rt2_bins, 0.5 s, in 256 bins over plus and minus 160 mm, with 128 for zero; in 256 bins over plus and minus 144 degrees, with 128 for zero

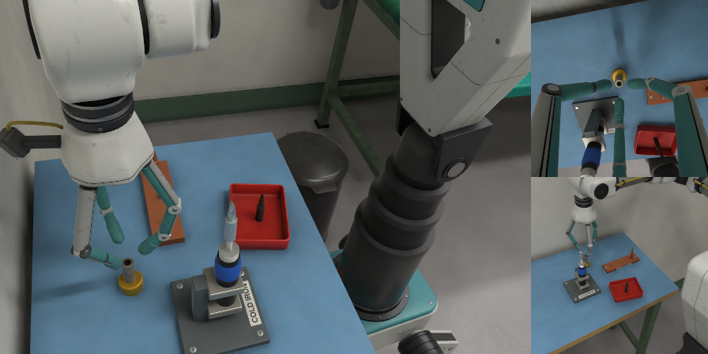R 531 94 84, -1 0 -100, -69 -73 0, 27, tips 0 -20 199, 17 10 200, -17 10 199. Camera 543 452 565, -32 -63 -71, -93 36 10

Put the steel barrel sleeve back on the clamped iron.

0 128 127 127 128 128 128 216 128 128 128 128 128 128 128 128 128
